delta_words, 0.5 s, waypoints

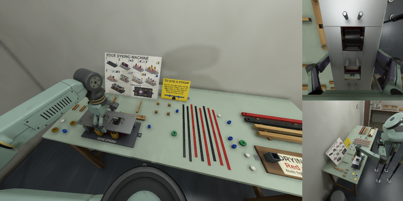R -222 454 321, 0 100 0, -20 0 -98, 109. Base. Camera 552, 0 70 72, 100 0 0

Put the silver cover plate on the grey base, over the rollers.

R down 5 close 10 B500500500
